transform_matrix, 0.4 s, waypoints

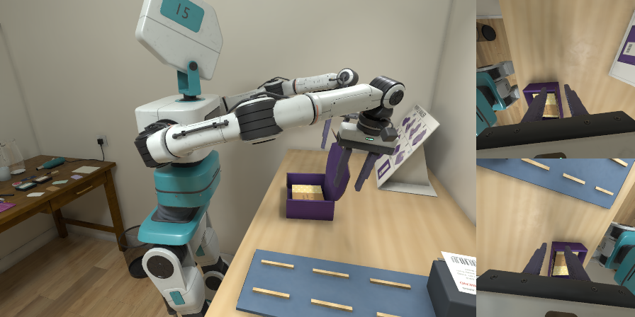R 556 -167 160, -18 17 -97, -98 1 19, 46. L 559 158 160, -18 -17 -97, 98 0 -19, 46. Base. Camera 383 -880 498, -17 92 -35, 99 16 -4
right matrix: -0.039 -0.983 -0.181 0.556 -0.985 0.007 0.174 -0.167 -0.170 0.186 -0.968 0.160; gripper: 0.046
left matrix: -0.029 0.983 -0.184 0.559 0.985 -0.004 -0.172 0.158 -0.170 -0.186 -0.968 0.160; gripper: 0.046
base: 0.000 0.000 0.000

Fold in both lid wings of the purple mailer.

right matrix: -0.040 -0.982 -0.182 0.558 -0.985 0.008 0.172 -0.141 -0.168 0.186 -0.968 0.160; gripper: 0.030
left matrix: -0.029 0.981 -0.190 0.559 0.986 -0.004 -0.169 0.135 -0.167 -0.192 -0.967 0.160; gripper: 0.030
